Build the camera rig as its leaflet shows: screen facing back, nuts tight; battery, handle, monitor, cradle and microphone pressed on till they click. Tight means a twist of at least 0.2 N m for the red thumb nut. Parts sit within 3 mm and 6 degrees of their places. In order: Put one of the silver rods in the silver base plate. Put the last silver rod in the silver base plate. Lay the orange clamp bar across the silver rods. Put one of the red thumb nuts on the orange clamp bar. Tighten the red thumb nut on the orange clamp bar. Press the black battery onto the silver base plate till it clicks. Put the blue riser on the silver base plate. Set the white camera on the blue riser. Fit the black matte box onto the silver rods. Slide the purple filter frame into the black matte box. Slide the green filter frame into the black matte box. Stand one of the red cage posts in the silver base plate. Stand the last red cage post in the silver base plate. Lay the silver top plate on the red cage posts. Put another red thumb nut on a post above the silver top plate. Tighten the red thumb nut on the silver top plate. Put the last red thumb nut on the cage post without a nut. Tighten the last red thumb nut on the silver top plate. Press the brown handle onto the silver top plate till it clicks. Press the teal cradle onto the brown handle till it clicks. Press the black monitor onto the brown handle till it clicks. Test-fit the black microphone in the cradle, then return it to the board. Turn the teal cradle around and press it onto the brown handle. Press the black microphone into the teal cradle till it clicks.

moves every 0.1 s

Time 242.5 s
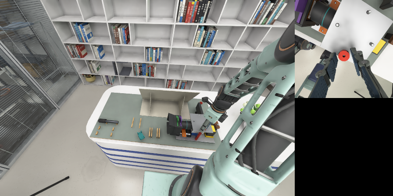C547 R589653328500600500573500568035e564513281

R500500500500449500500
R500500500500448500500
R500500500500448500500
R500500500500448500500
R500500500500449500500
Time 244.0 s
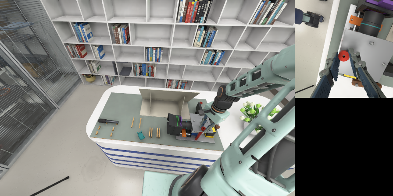C547 R589653328500600500459500591024e573514276

R500500500500511500500
R500500500500532500500
R500500500500547500500
R500500500500551500500
R500500499500552500500
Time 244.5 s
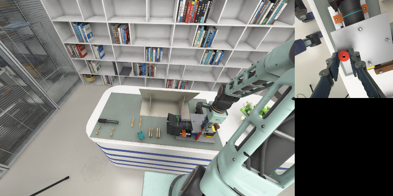C547 R589653328500600500528501596024e569514279

R500500499500551500500
R500500499500551500500
R500500499500552500500
R500500499500552500500
R500500499500551500500
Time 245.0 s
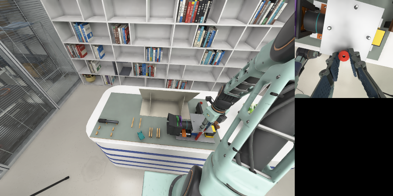C547 R589653328500600500596501529024e563513282

R500500499500551500500
R500500499500550500500
R500500499500551500500
R500500499500552500500
R500500499500551500500
